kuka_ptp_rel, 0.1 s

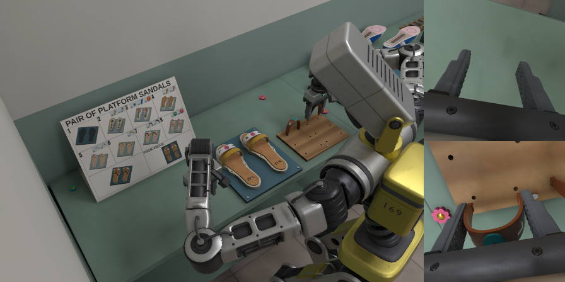R joints 95 72 -107 111 -93 77 -129, 389 -337 56, 0 0 -100, 21 98 0, 62. L joints 65 62 -64 113 81 -98 38, 400 280 100, 0 0 -100, 18 98 0, 56. Torso joints 373. Base. Camera -143 780 1060, 51 -51 -70, -72 -69 -3

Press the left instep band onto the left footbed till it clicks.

R: PTP_REL {A1 1.69, A2 -0.78, A3 1.72, A4 1.28, A5 1.71, A6 2.80, A7 1.91}
R: GRIP(52.5)
